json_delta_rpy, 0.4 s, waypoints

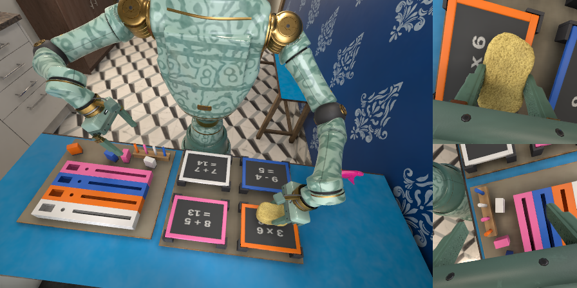R 387 -223 218, -1 42 -91, 100 0 -1, 110. L 525 285 95, 0 -30 -95, -100 0 0, 51. Base. Camera 765 74 724, -62 -1 -79, -10 99 7

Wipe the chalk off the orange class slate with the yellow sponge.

{"right": {"position": {"x": -0.1, "y": -0.1, "z": -0.1}}, "left": {"position": {"x": -1.1, "y": -0.2, "z": -10.6}, "rotation": {"roll": 0.2, "pitch": 0.0, "yaw": 0.1}, "grip": 0.46}}
